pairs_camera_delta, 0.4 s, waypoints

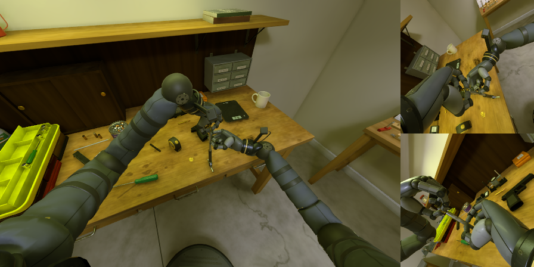R 31 34 562, -94 25 -24, -35 -67 65, 0, tips 18 36 107, 19 55 107, 7 45 63, -10 43 56, -22 41 51. L 35 -9 517, 0 70 72, -76 47 -45, 0, tips 17 -36 106, 20 -57 108, 6 -44 74, -10 -42 66, -21 -40 59. Head 3 46. Camera 615, 0 -69 -72

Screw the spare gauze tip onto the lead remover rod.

R: position x=+1 y=+0 z=+0 grip=+1 thumb thumb_x=-1 thumb_y=+6 thumb_z=-3 index index_x=+1 index_y=-8 index_z=-4 middle middle_x=+0 middle_y=+0 middle_z=+0 ring ring_x=+0 ring_y=+0 ring_z=+0 little little_x=+1 little_y=-1 little_z=+1 | L: position x=+0 y=+1 z=+1 rotation rx=-0.1 ry=-0.1 rz=+0.0 grip=-1 thumb thumb_x=-3 thumb_y=-7 thumb_z=-3 index index_x=+3 index_y=+8 index_z=-3 middle middle_x=+0 middle_y=+0 middle_z=+0 ring ring_x=+0 ring_y=+0 ring_z=-1 little little_x=+0 little_y=+0 little_z=+0
